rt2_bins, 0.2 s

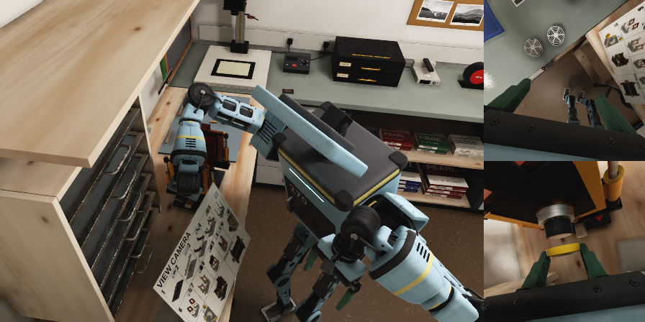R 427 -316 178, -11 -57 -81, -65 66 -38, 51. L 317 289 353, 26 0 -97, 0 -100 0, 110. Base. Camera 751 544 1175, -41 -61 -68, -84 53 3

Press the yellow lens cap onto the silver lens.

0 124 124 129 128 128 128 161 128 128 128 128 128 128 0 128 128 128
